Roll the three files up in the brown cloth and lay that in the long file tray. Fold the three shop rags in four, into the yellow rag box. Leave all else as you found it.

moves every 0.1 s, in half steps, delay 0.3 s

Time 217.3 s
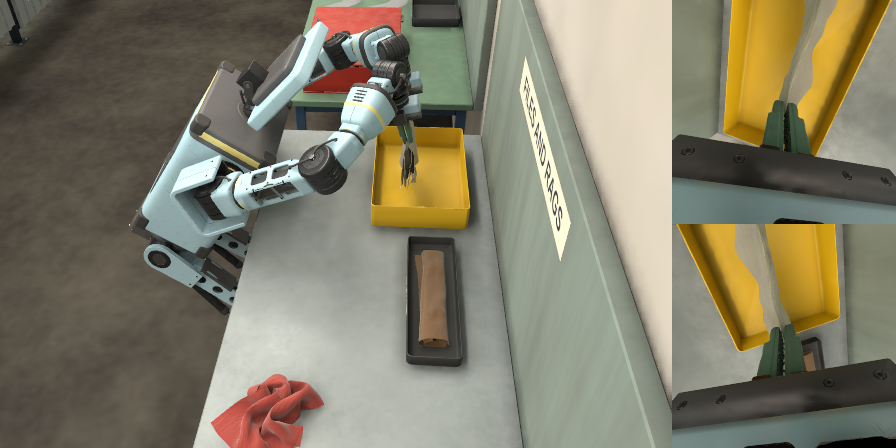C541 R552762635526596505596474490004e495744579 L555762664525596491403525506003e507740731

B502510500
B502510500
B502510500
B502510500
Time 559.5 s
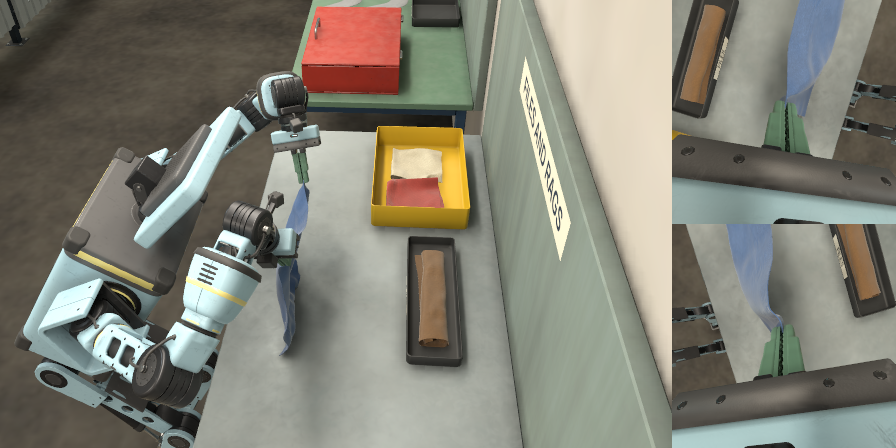C541 R478749502524588541597482483002e429745429 L484749571516587454402518499001e448746652

R552538495483502496500e519502522 L553538499517498492500
R558544493482502494500 L557544500517496492500
R560546493482502494500 L559548497517498492500
R558552495485502495500 L560552495515500493500
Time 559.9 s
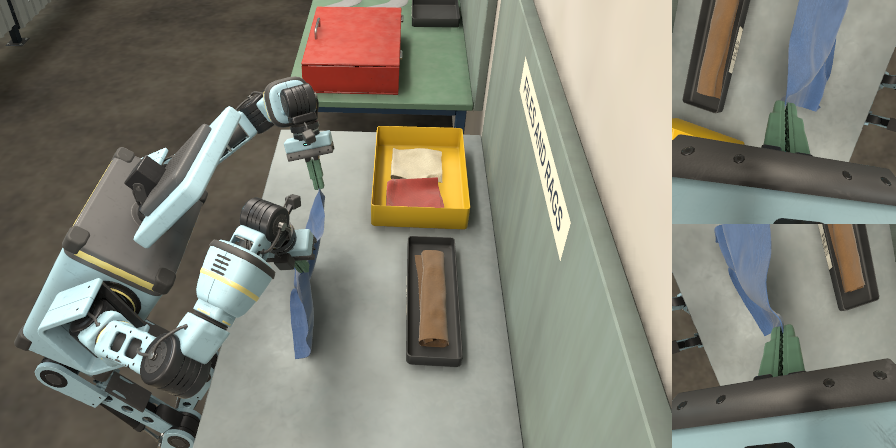C541 R489755501527591530596477483002e433745433 L495755570522591465403524500001e452746647

R560560495487502497500 L563560496513498495500
R558558493489500496500 L557560498511498495500e518514478
R536536496493500497500 L534538499507500496500
L510510500
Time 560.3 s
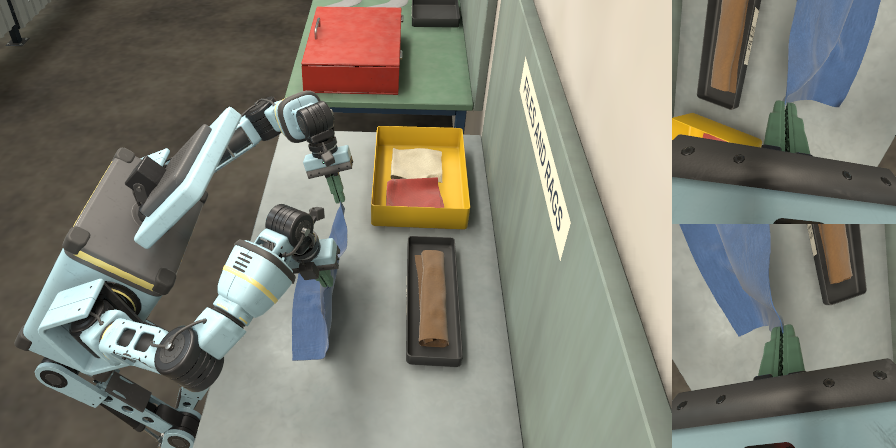C541 R502766499531593518595471485002e438748438 L508766569527593476404528502001e456749641

R498498500
hold
hold
hold
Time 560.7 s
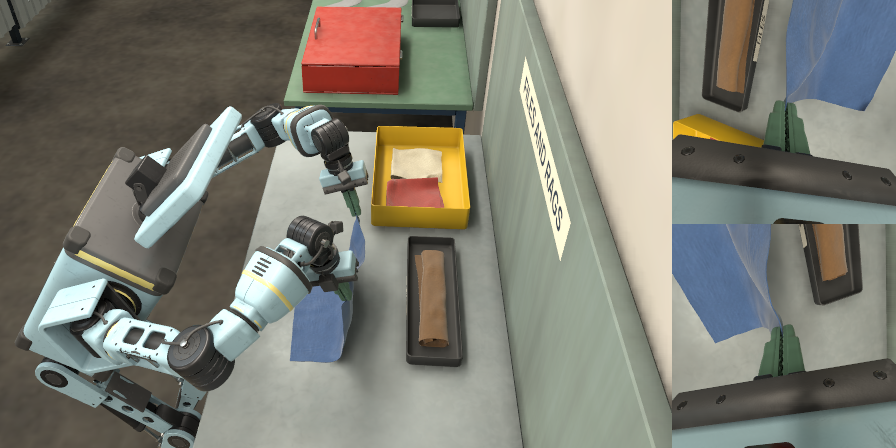C541 R508772498532594514594470486002e440750440 L514772569529594481405530503001e458750639

hold
hold
hold
hold
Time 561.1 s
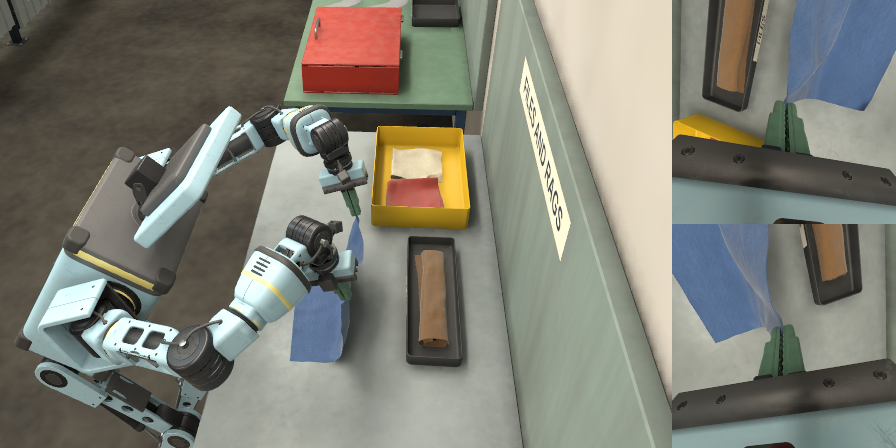C541 R508772498532594514594470486002e440750440 L514772569529594481405530503001e458750639

hold
hold
hold
hold
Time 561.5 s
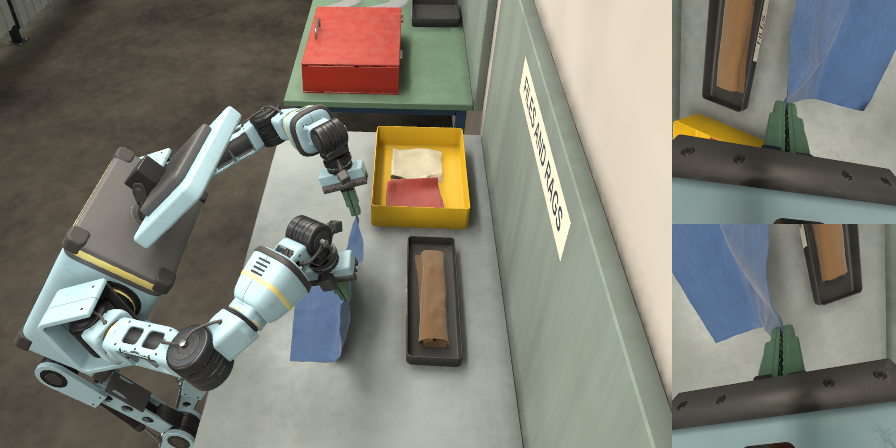C541 R508772498532594514594470486002e440750440 L514772569529594481405530503001e458750639

hold
R530534497500498500500 L526534496500498498500
R560566495500496498500 L548568496500496498500
R566576494e519532514 L553578497500496500500
R550562495500496498500 L540562497502496498500
R530542497 L522540499501496496500
R516526499499498496500 L510526500
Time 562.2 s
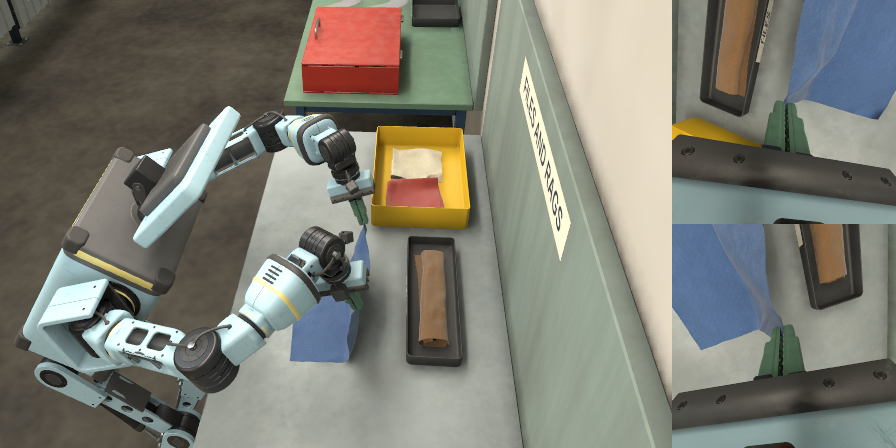C541 R518784497532594514594470488002e444755442 L522784568530594481405530501001e460756637

R502512500499498494500 L498512502499498496500
R487500499501500494500 L486500501499498494500
R471492498501502494500 L471492500500498492500e487488523
R461490498500500492500 L462492502500498492500
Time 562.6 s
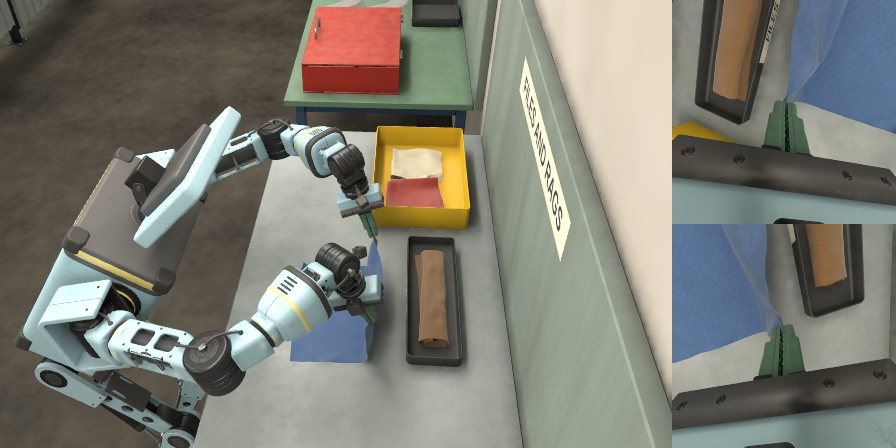C541 R522790497534593514594467490002e445758442 L525790568533593482406533499001e461759637

R457492501500500492500 L458492503499498494500
R455496502501502494500e477490470 L457494501499500494500
R455502502501502494500 L455500502498500492500
R455508500502502491500 L455508502498498492500
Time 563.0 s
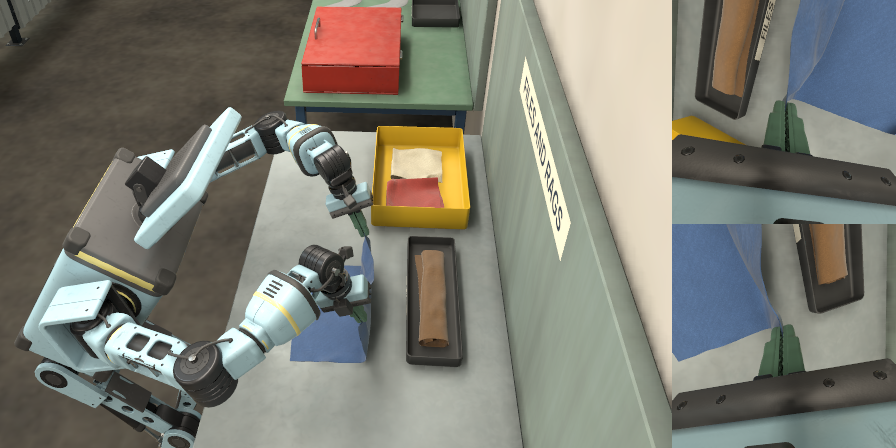C541 R515788497540591515592461489002e441759436 L518789569538591482408538497001e458758643

R455518502502500491500 L455518502498498492500
R453526500502500491500 L453526502496498493500
R451532501502502491500 L449532503496498493500
R451532501502502491500 L449532503496498493500
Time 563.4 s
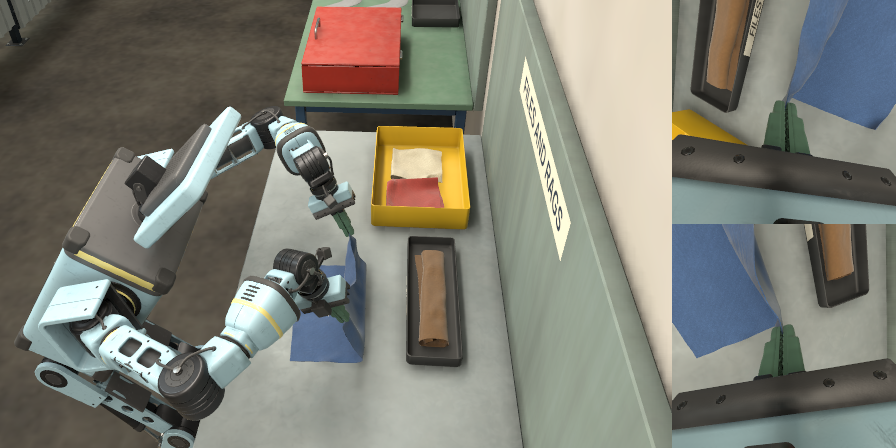C541 R505790497546588515589456488002e435759429 L508790569544588481410544495001e455758650

R469522501 L469522501499500494500
R490506500502500500500 L492508500
hold
R502500500
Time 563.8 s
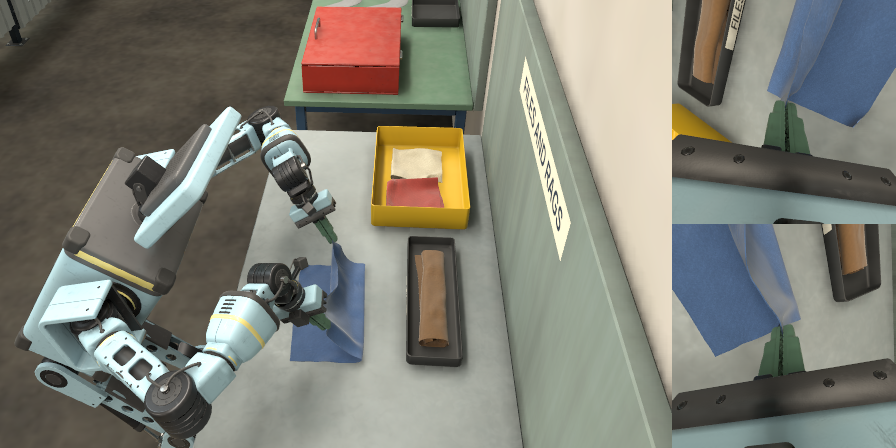C541 R495796498551585515586451486002e430762423 L498796570549584479413549493001e452762655

hold
hold
hold
R502500500
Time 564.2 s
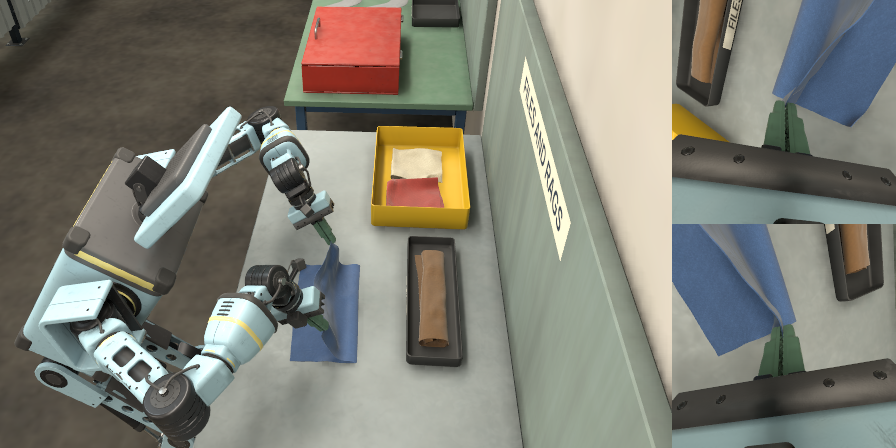C541 R495796497551585516586451486002e430763422 L499797570549585480413549493001e452762655

hold
hold
hold
hold
R482520500500502492500 L482518500499498494500e494502510
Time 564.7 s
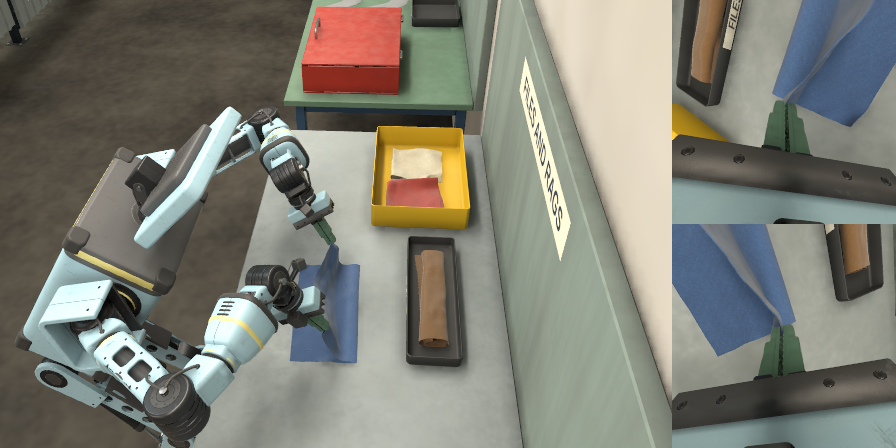C541 R495796497551585516586451486002e430763422 L499797570549585480413549493001e452762655

R463538500501502485500 L462538502497496486500e488510519
R455544502502502483500 L455544502497496484500
R459544501503504485500e479518478 L460544503499496486500
R463544500501504487500e484518483 L464546502499498488500e498512502
R463544500502502489500e490512492 L464546502497498488500e499528506
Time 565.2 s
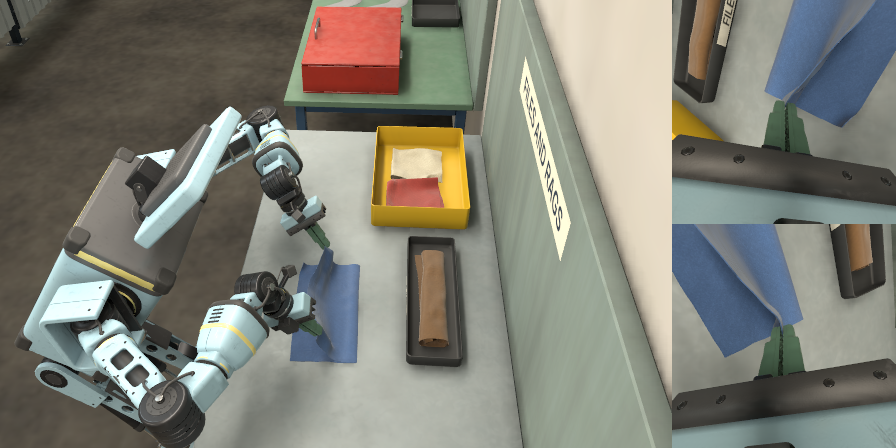C541 R489803498558580516581444484002e427767419 L492803570556580479417556491001e450764658

R467542501502502489500e490526490 L467542501497498488500e501536504
R473536500502502489500 L474538502498498490500e503530503
R482526500503502493500 L480526500499498494500
R486520501501500496500 L486520501499498496500
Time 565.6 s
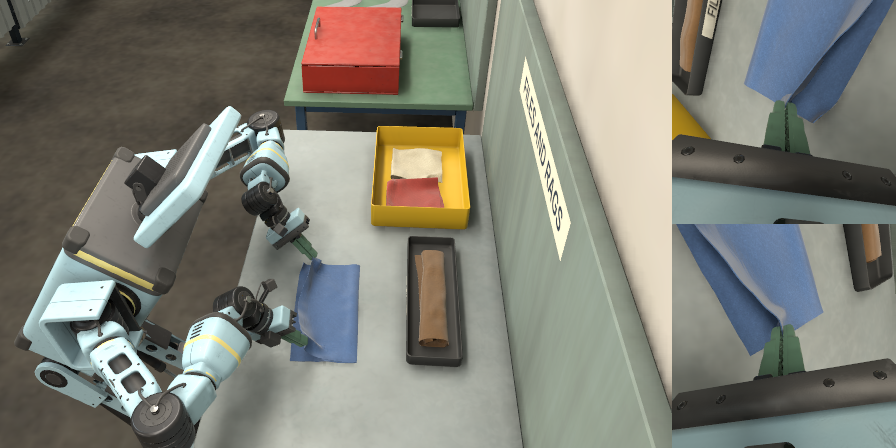C541 R481813498565574515576437482002e424771416 L484813571564574479423563488001e450770660

R490514500 L492514500
R494512499500502498500 L496510499
L500506498
L500502500502500498500
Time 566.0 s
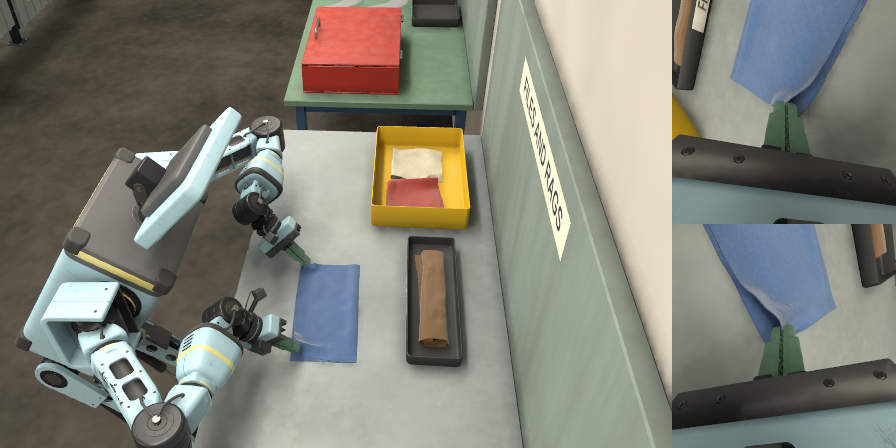C541 R478817498568571515573434481002e423775414 L481818571567571479426565486001e451773659

hold
L500500500500500500500
R500500500500500500510 L500500500498500500510
R500498500500500502506 L500498500498500502506
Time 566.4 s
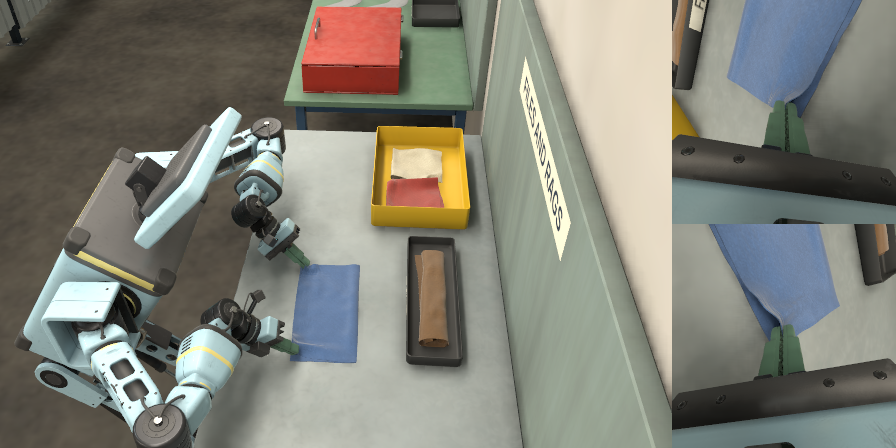C541 R477818498569571515572434480002e423776415 L481818571567571480426566487001e451774659

R500498500499498504509 L498498500501500504505
R500496500499498504500 L498496500501502504500
R500494500501498504500 L498494500501502504500
R494492499500498508500 L495490503500502508500
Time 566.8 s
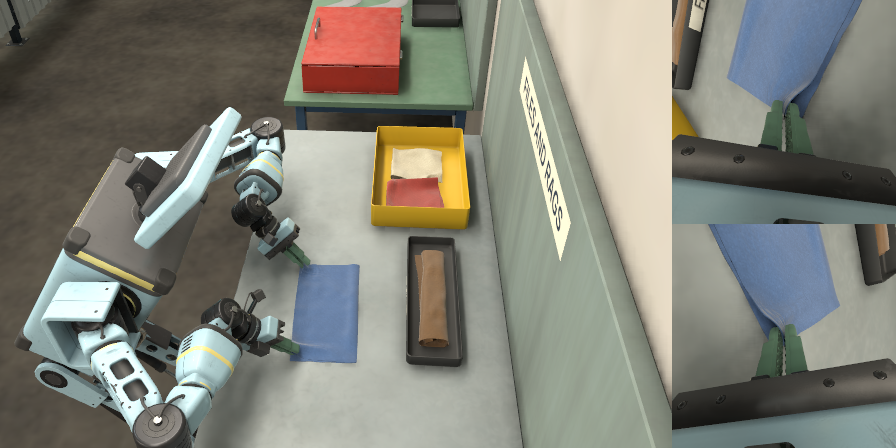C541 R477818498568572515574435481008e423775415 L481818571566572479425565487010e451773659

R489488498501498512500 L491488504501502512500
R487484497501498512500 L486484503501502512500
R485480495499498515504 L484480503501504514505
R485476495498496517500 L484474503501504516500
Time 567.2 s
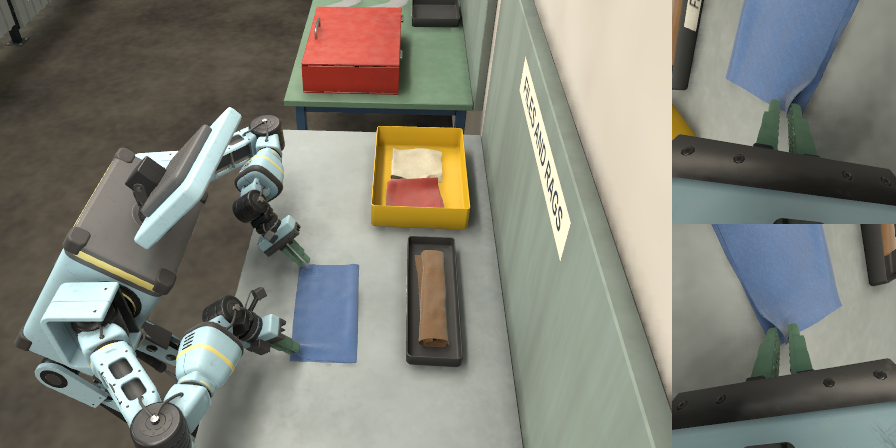C541 R476816498563576516578440482012e422773414 L479816571561576479421560488011e450771660

R487472497498496517508 L489470505503504516503
R489470496496496517500 L491470504504504518500
R492470500496498517504 L492472502506506517504e496472501
R496474501498508519500 L500474498508516517500
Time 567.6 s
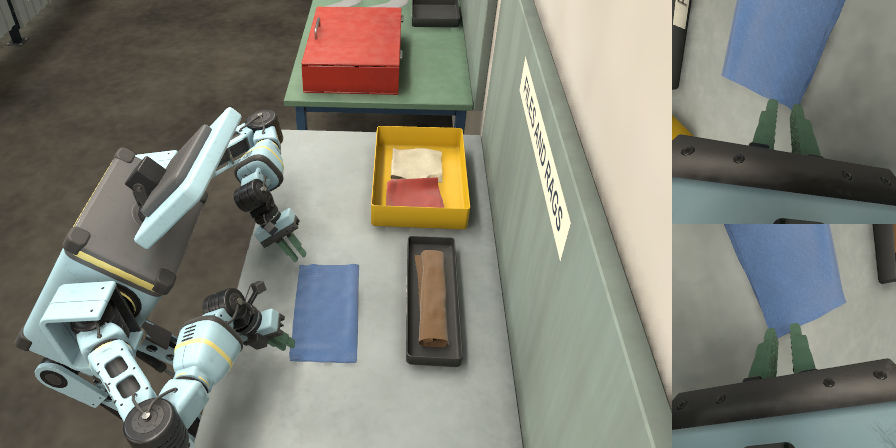C541 R473811497553583517585449484020e421769414 L476811572552583478415551492019e448767662

R497478503498520519504e524470525 L507476494512526516504
R498480509498526519500e530466532 L520480487511530514500
R499480515498528517504 L531480483511532514504
R498482521498528517500 L542482476511532514500
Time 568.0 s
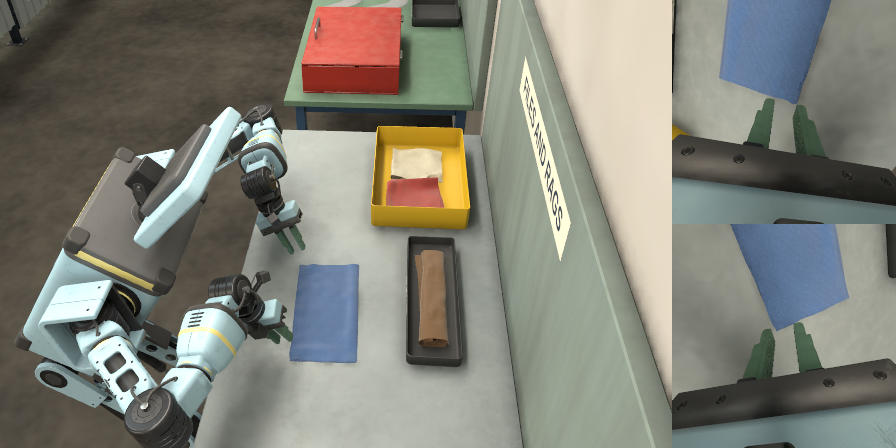C541 R472805497542590512590461480028e424763417 L476805572538590479408540505027e448762660

R500484527498526519504 L551484472513532513504
R501484531500526518500 L563486468513532513500
R500486535500528518504 L572488464511532514504
R501490541498528519500 L581490460511532512500e540490413
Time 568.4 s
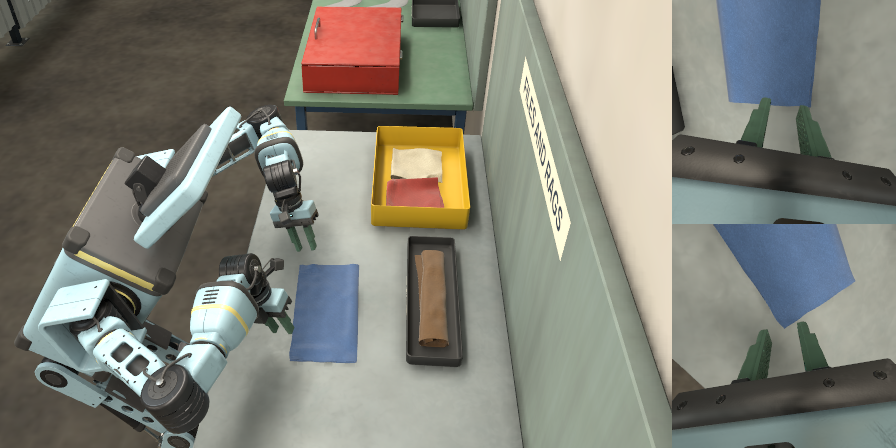C541 R471801501530595503588473461036e432757426 L485801567523595480409528531035e454760652

R501494543498524517500 L583492459511530512500
R502496526498514511500 L552494474508518507500
R500498508
L500498502
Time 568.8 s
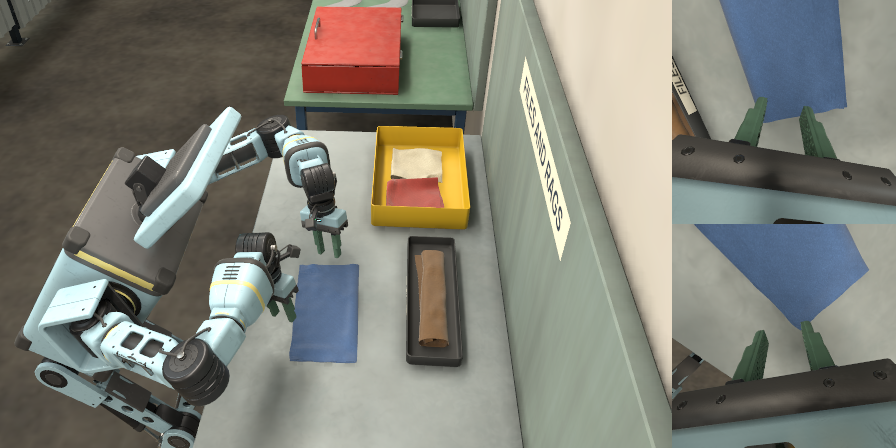C541 R471798510517599498582485444040e440753438 L501798558508599485417515554039e462759634

L500500502
R502502502502502500500 L504502499500502500500
R507506513502514502500 L515506484502514500500
R512510526503526503503 L526510470504526501503
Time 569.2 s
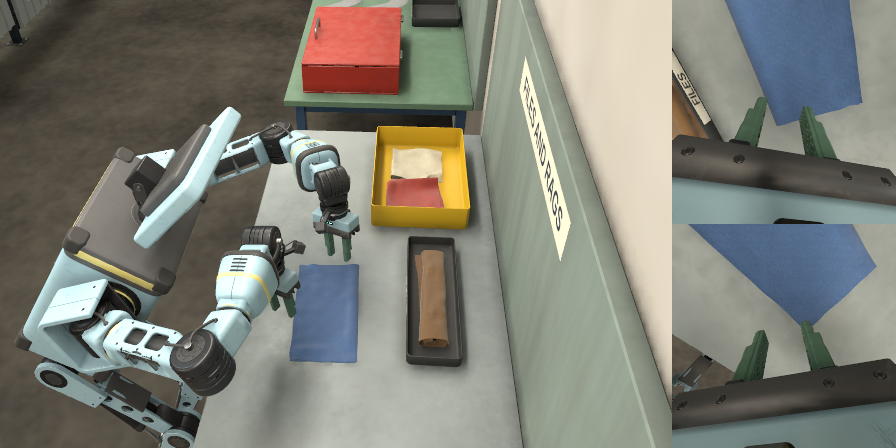C541 R471798511515599497581486443040e441753439 L503798557507599486418514556039e463759631

R513514532503530503500e518496533 L529514463505530503500
R513516530503532503504e515496530 L527516465505532503500
R511516530505532503500e515500530 L521516467504532501500
R510516528505530505500 L517516467504532501503
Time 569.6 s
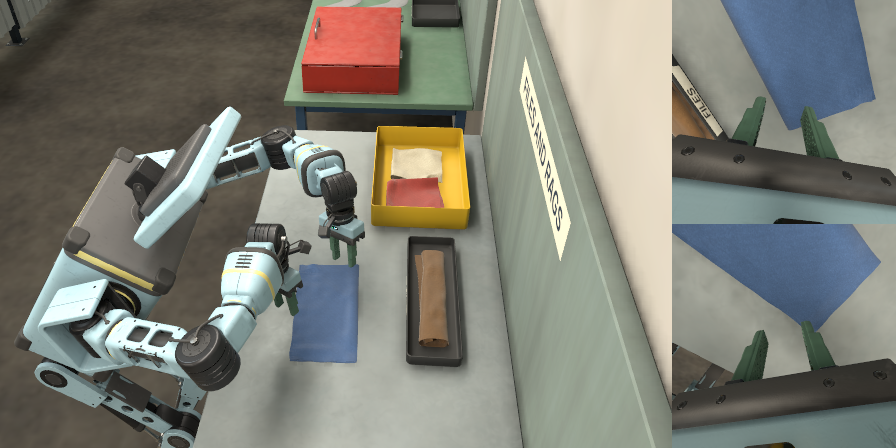C541 R473800516512599497571489430043e444752444 L508800551504599488428511569042e466760623

R508516527503532505500 L512516469505532503500
R508518527503532503500 L506516472505532503500
R508518527504532501500 L502518473504532501500
R510518525504532501500 L499518476504532499500
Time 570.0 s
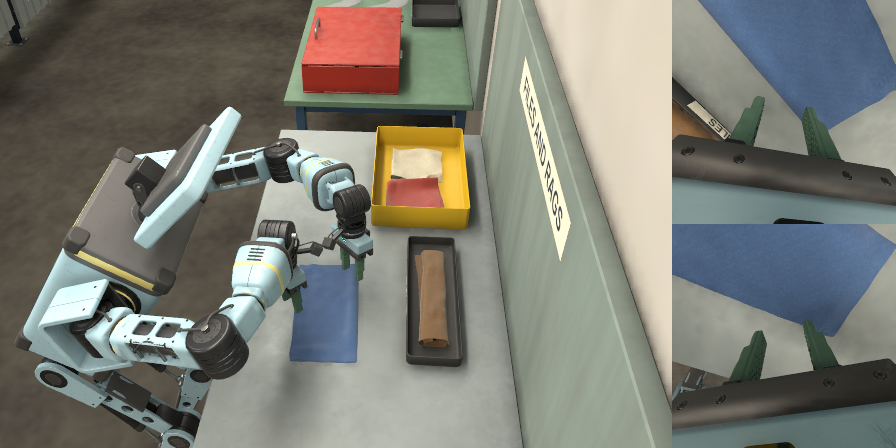C541 R476804522508600497552493415045e447753451 L512804544499600491447506585045e467762611

R509520523504532501500 L497520476504534499500e498504472
R507522523502532502500 L499522478504532499500e498502474
R507522521502532502500 L499522478502532500500
R507524521504532501500 L497524478502534500500
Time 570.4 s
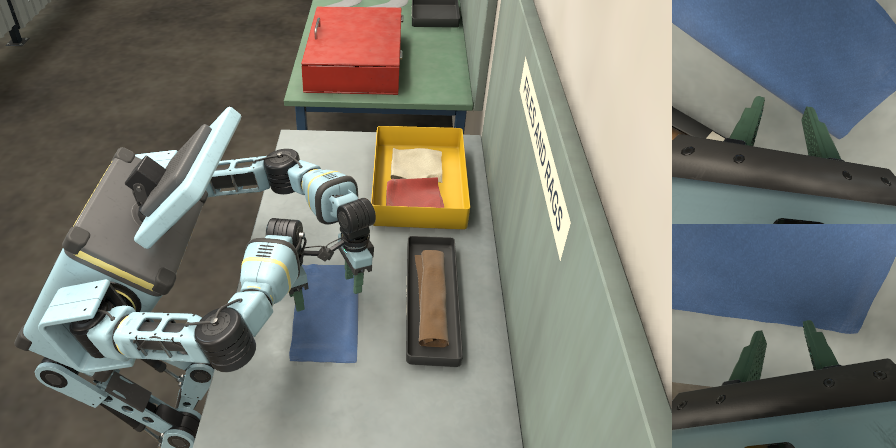C541 R478808528506600498529496404045e450755456 L511808539496600495471503596045e467764603

R509524521504532501500e505504515 L498524480503532497500
R506524517502530502500 L496524480504530499500
R502514510502518502500 L498514490502518500500
R501504504502506500500
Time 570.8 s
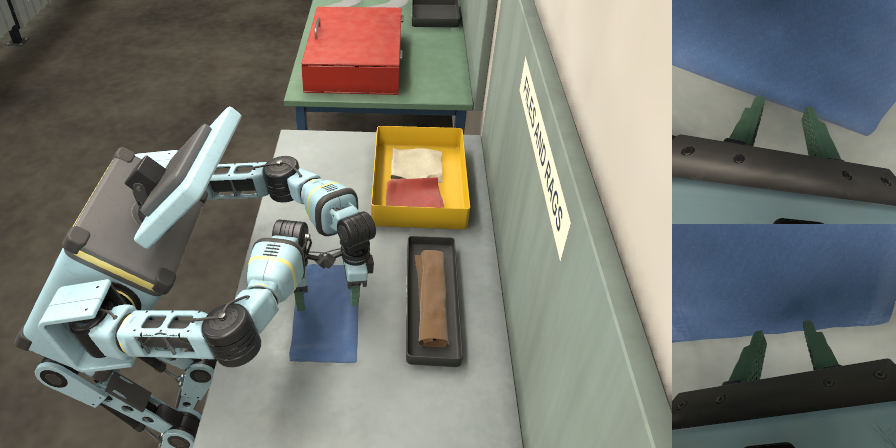C541 R479813532504600499504499400045e452757460 L511813534496600499495501600045e467766597

hold
L500500500500500500500
hold
hold
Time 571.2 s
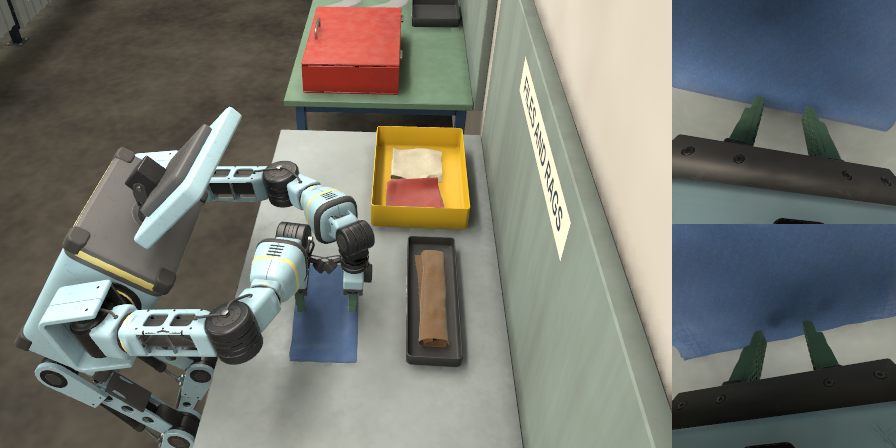C541 R480815534504600500496500400045e452757461 L511815533497600500504500600045e467767595

L500510498
L500520498
L500524498
L500522500
L500518500
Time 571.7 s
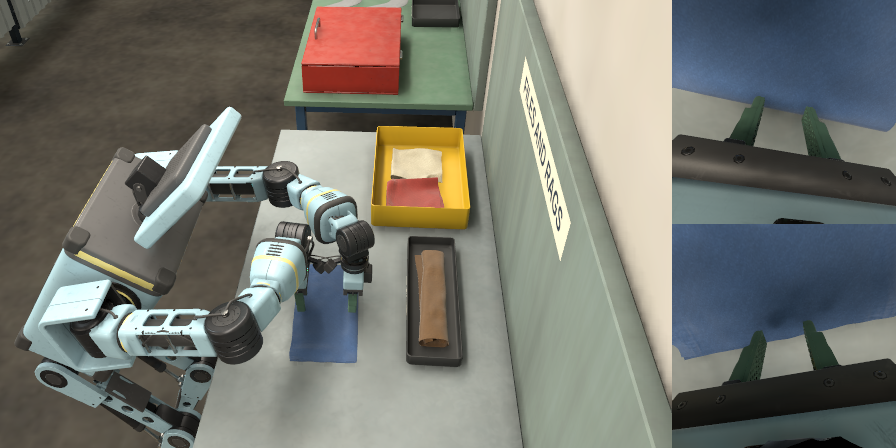C541 R480815534504600500496500400045e452757461 L511816532496600500504500600045e467769595

L500512500
L500510500
L500508500
hold
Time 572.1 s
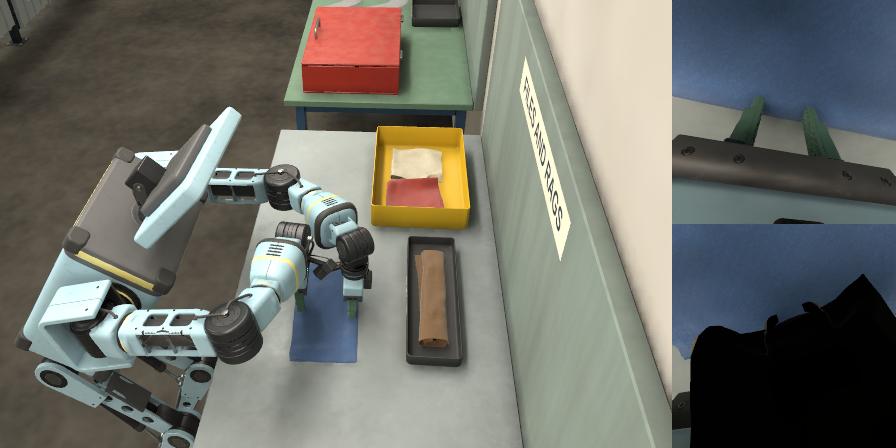C541 R480815534504600500496500400045e452757461 L511821532496600500504500600045e467771595

hold
L500506500500500500495
hold
hold
hold
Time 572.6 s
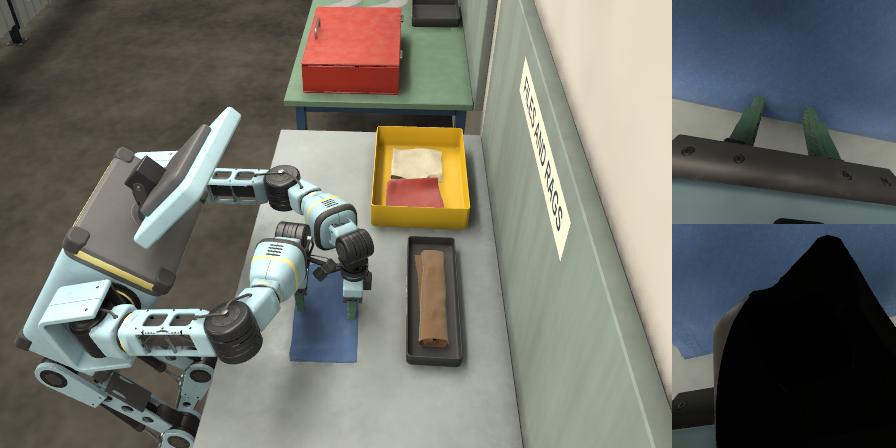C541 R480815534504600500496500400045e452757461 L511821532497600500504500600045e468771595

L500506500500500502495
hold
hold
hold
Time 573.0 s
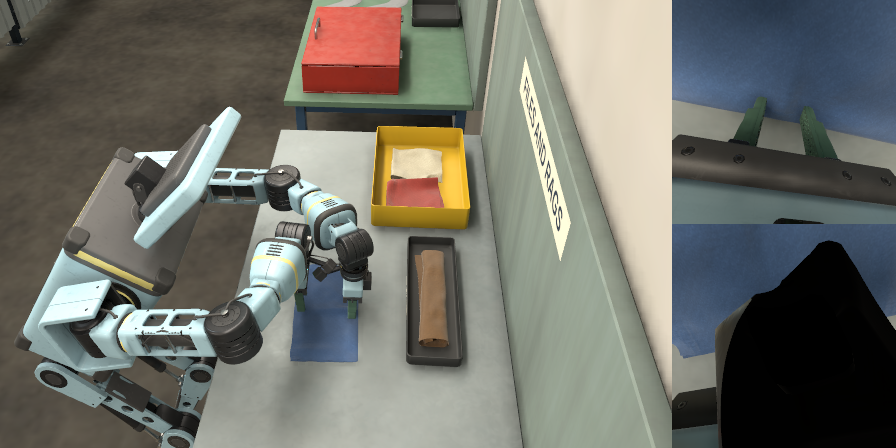C541 R480815534504600500496500400045e452757461 L511821532497600500504500600036e467771595

L500506500500500500495
hold
hold
hold
L500506500500500500496
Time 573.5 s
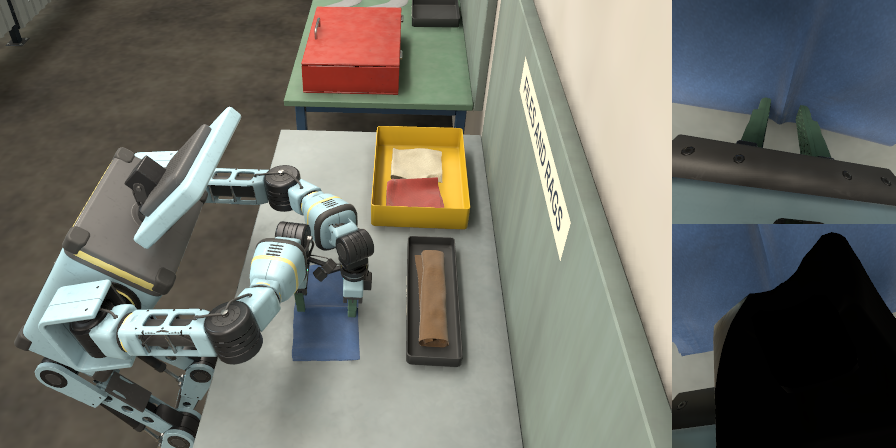C541 R480815534504600500496500400045e452757461 L511821532497600500504500600031e467771595

hold
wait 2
L500506500500500502495
hold
hold
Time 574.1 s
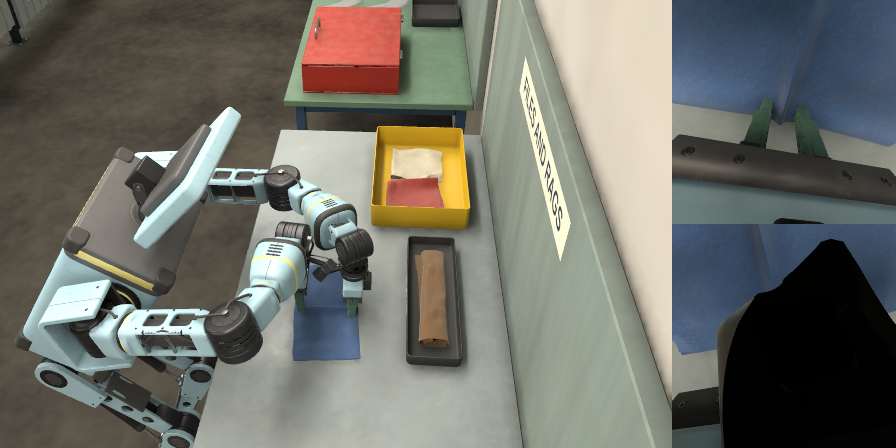C541 R480815534504600500496500400045e452757461 L511821532497600500504500600027e468771595

hold
L500506500500500500495
hold
hold
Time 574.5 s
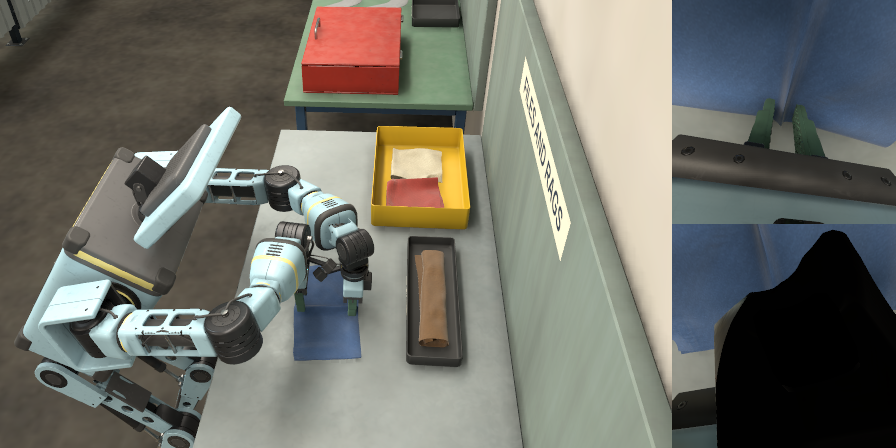C541 R480815534504600500496500400045e452757461 L511821532496600500504500600022e467771595

hold
L500506500500500500495
hold
hold
hold
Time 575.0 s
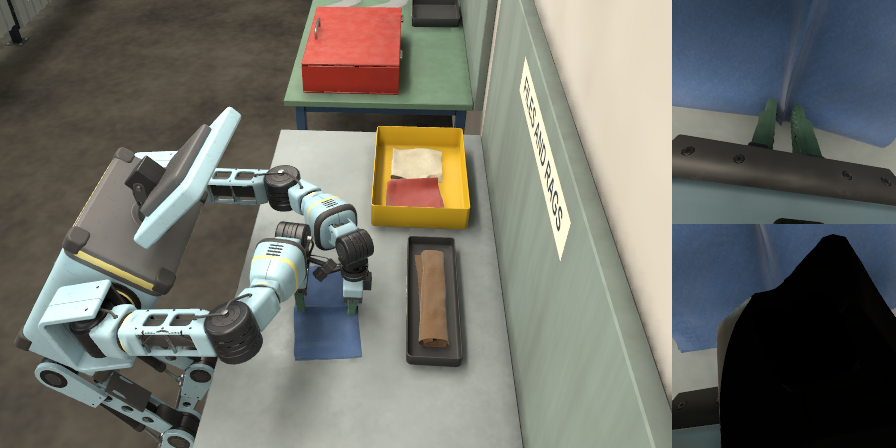C541 R480815534504600500496500400045e452757461 L511821532497600500503500600013e468771595

L500506502500500502496
hold
hold
hold
L500506500500500500497
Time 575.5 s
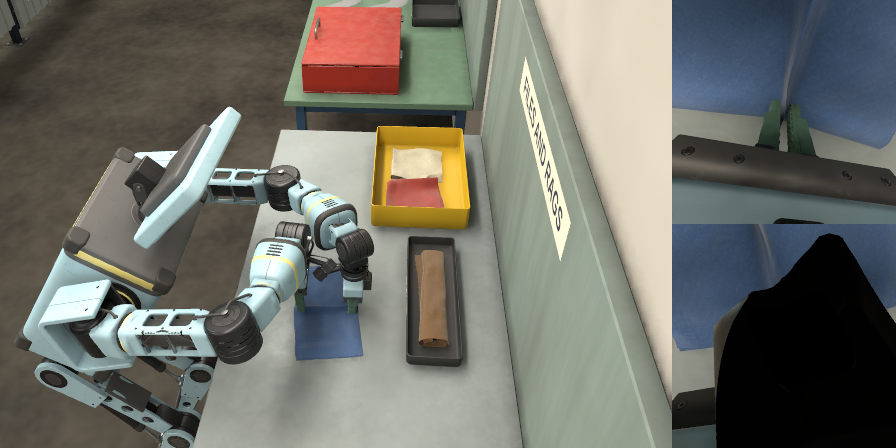C541 R480815534504600500496500400045e452757461 L511821532497600500503500600009e467771595

hold
hold
hold
hold
hold
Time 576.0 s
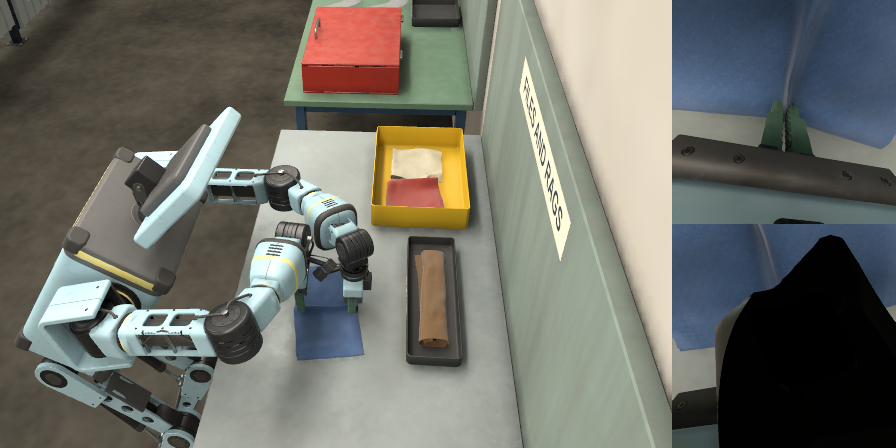C541 R480815534504600500496500400045e452757461 L511821532497600500503500600005e468771595

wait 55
L500504500
L500502500
hold
hold
L500500500
hold
hold
hold
hold
hold
hold
hold
hold
L500498500
L500496500
L500496500
L500496500
L500494500
L500492500
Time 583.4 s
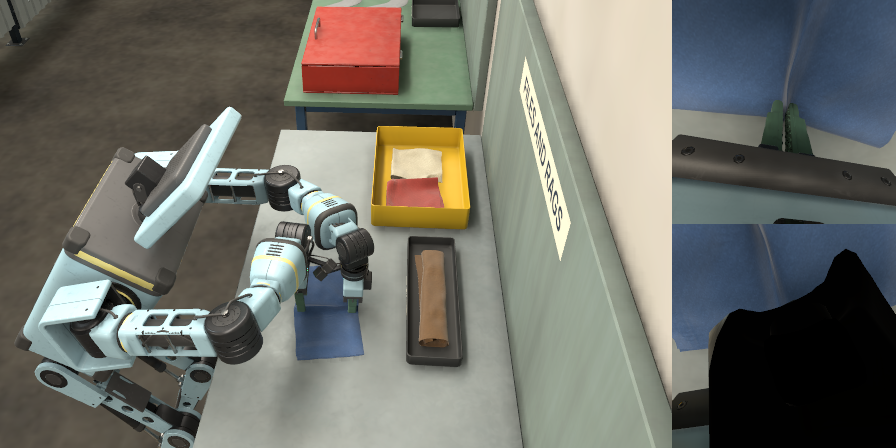C541 R480815534504600500496500400045e452757461 L511821532497600500503500600005e467771595

L500490500
L500488500
L500488500
hold
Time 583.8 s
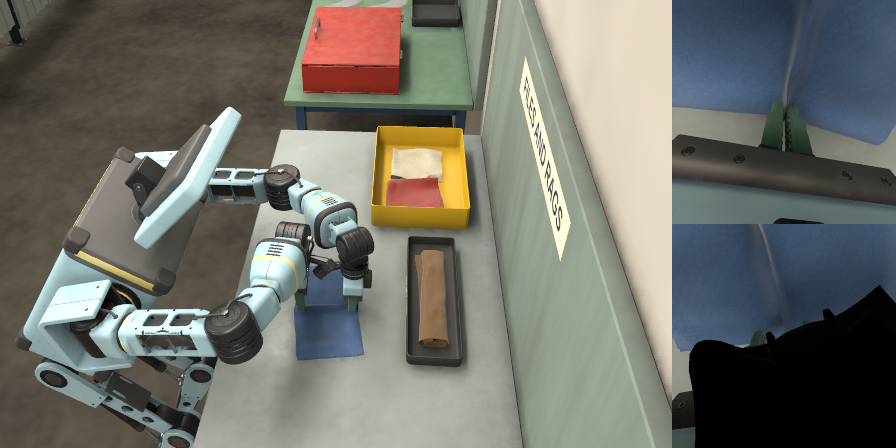C541 R480815534504600500496500400045e452757461 L511819532497600500503500600005e467770595

L502498500
hold
L500500500
R500502500
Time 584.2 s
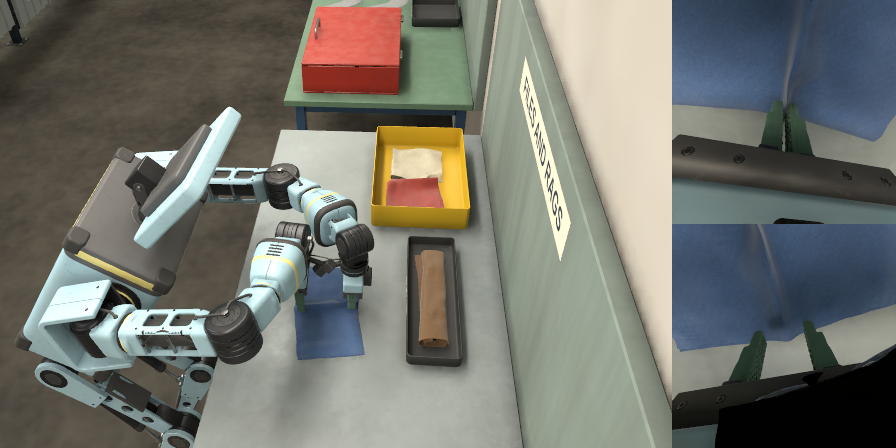C541 R480815534504600500496500400045e452757461 L511817532497600500503500600005e467769594

R500512500 L500498500
R500522500 L500494500
R502522500 L500494500
R502520500 L500496500
R500516500 Le500492498
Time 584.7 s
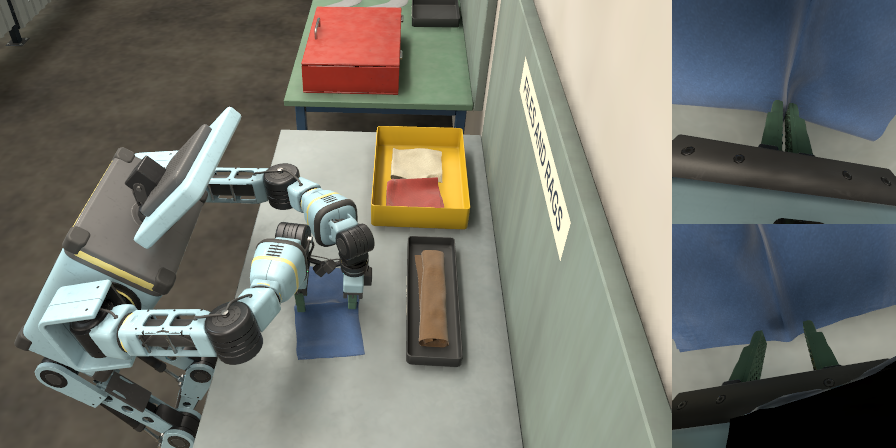C541 R480817534504600500496500400045e453759461 L511817532497600500503500600005e467769594

R500514500
R500512500
R500510500
R500508500
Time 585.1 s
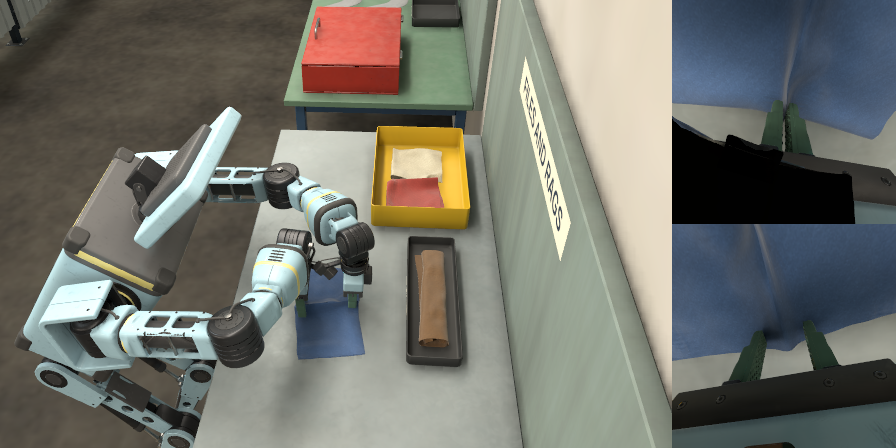C541 R480821534504600500496500400045e453760461 L511816532497600500503500600005e467768594

hold
hold
hold
R500508500498500500495
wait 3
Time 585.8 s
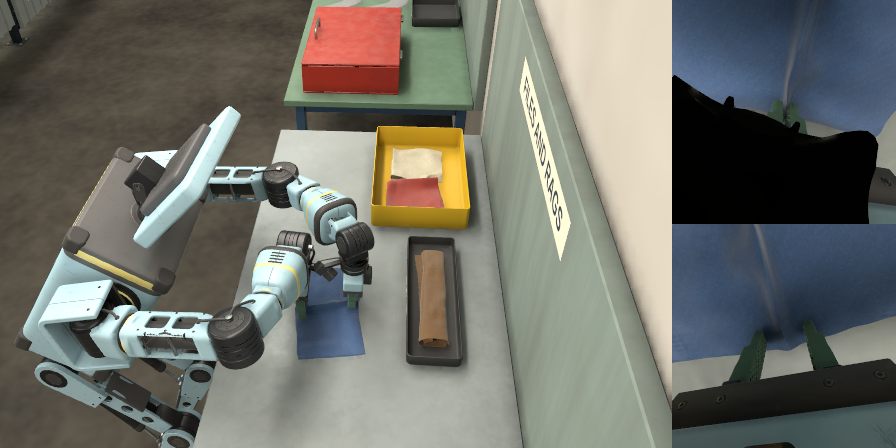C541 R480821534504600500496500400045e453761461 L511816532497600500503500600005e467768594

R500508498500500500496
hold
R500508498498500500495
hold
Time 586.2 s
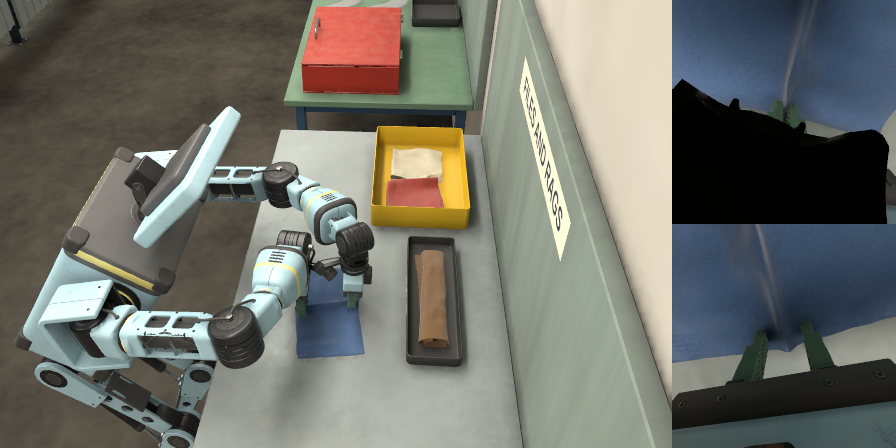C541 R480821534504600500496500400036e453761461 L511816532497600500503500600005e467768594

R500508498498500500495
hold
R500508498498500500495
hold
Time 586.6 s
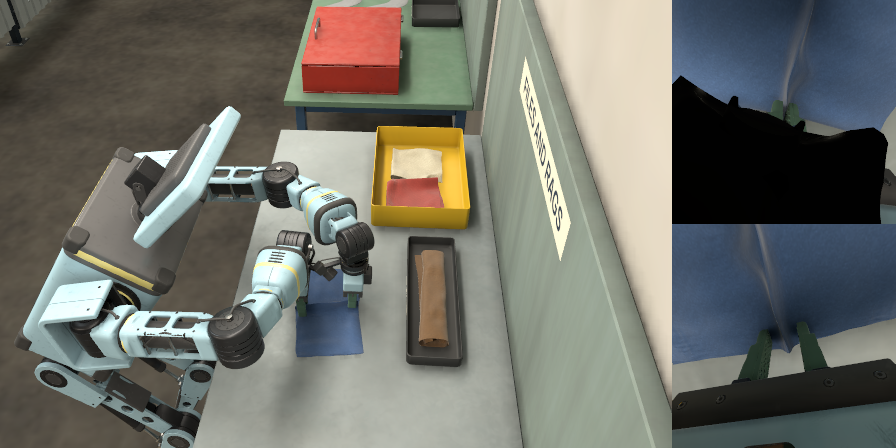C541 R480821534504600500496500400027e453761461 L511816532497600500503500600005e467768594

R500508498500500502495
hold
R500508498498500500495
hold
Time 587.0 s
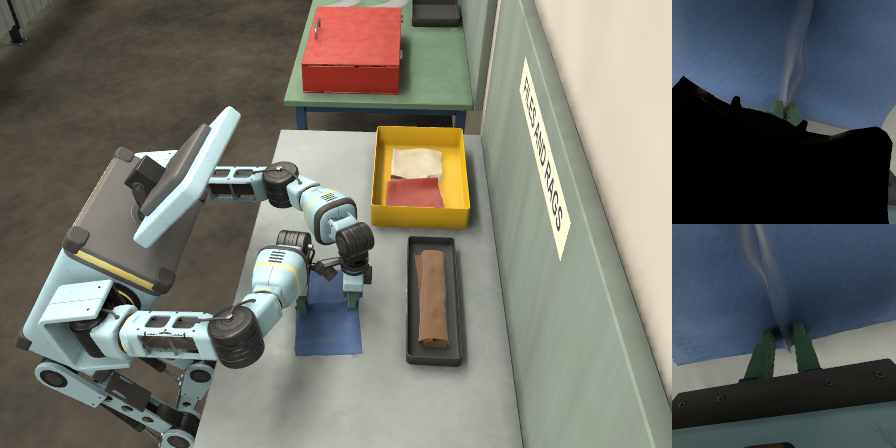C541 R480821534504600500496500400018e453761461 L511816532497600500503500600005e467768594

R500508498498500500495
hold
R502508498500500500497
hold
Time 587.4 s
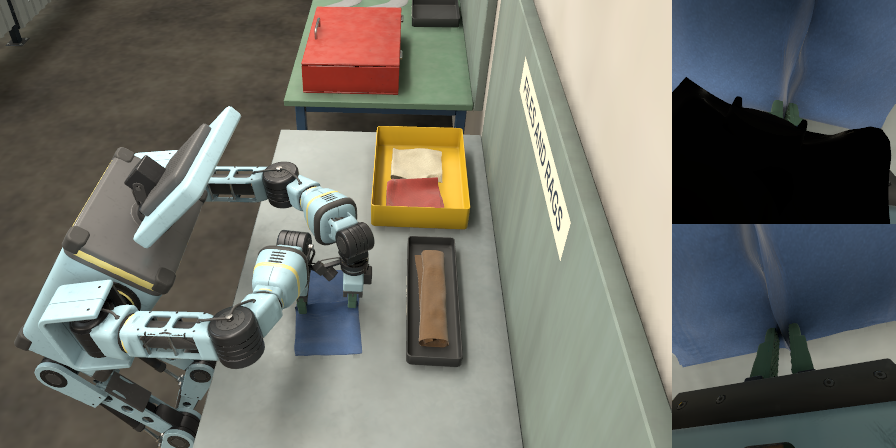C541 R480822534504600500496500400010e453761461 L511816532497600500503500600005e467768594

R500508500
hold
hold
hold
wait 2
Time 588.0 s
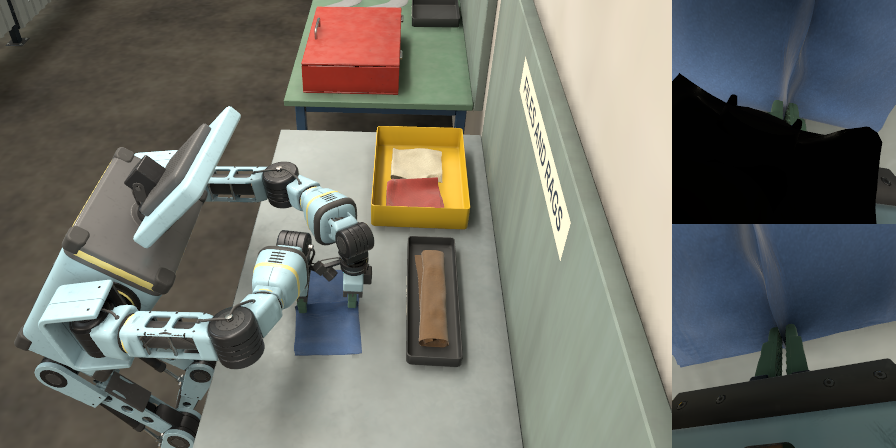C541 R480821534504600500496500400007e453761461 L511816532497600500503500600005e467768594

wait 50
R500506500
hold
R500504500
hold
R500502500
hold
hold
R500500500
hold
R500498500
hold
R500498500
hold
hold
hold
R502494500
R500488500
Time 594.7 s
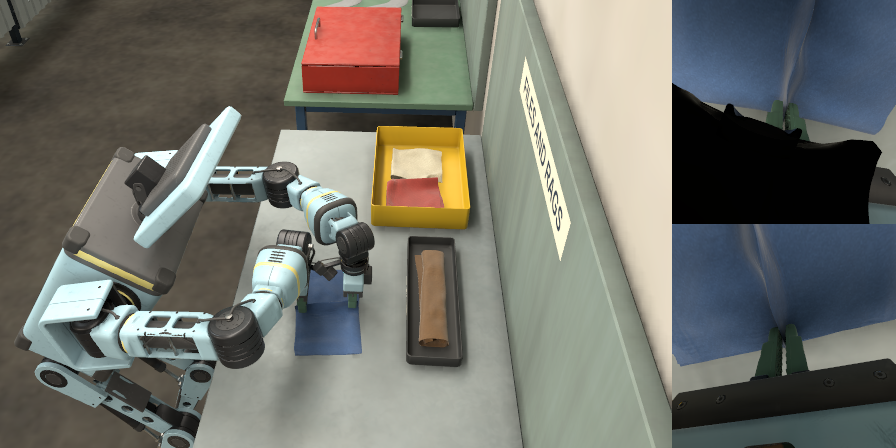C541 R480821534503600500496500400007e453761461 L511816532497600500503500600005e467768594

R500484500
R500484500
R500486500
R500488500
R500492500
